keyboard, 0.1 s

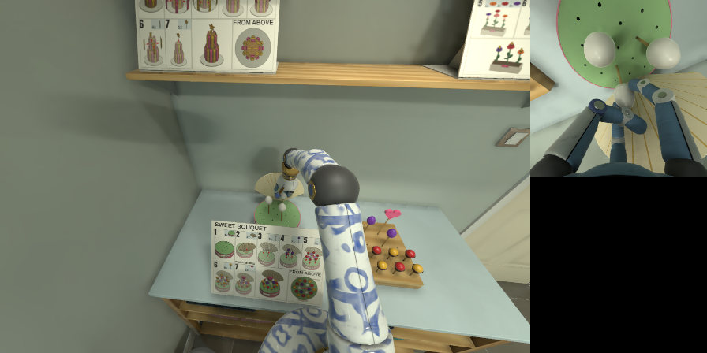R 92 639 627, -4 98 20, -48 -20 86, 37, tips 0 28 102, 23 12 151, -22 11 151. Base. Camera 1628, 0 64 77, 100 0 0

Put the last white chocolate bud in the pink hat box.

> x15
